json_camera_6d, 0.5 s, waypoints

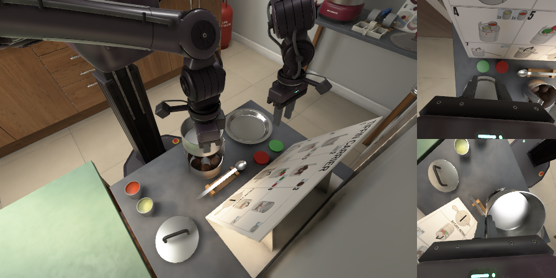R -6 21 534, 2 62 78, -20 -77 61, 3. L 229 -65 624, 10 69 72, -81 48 -35, 39. Camera 612, -3 -62 -78
{"right": {"position": [-0.006, 0.021, 0.534], "rotation": [-0.980, 0.167, -0.107, -0.197, -0.767, 0.611], "gripper": 0.003}, "left": {"position": [0.229, -0.065, 0.624], "rotation": [0.582, 0.543, -0.606, -0.807, 0.478, -0.347], "gripper": 0.039}}

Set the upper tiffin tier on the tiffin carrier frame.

{"right": {"position": [-0.002, 0.021, 0.535], "rotation": [-0.980, 0.170, -0.103, -0.197, -0.767, 0.611], "gripper": 0.000}, "left": {"position": [0.228, -0.065, 0.624], "rotation": [0.582, 0.543, -0.606, -0.807, 0.479, -0.346], "gripper": 0.039}}
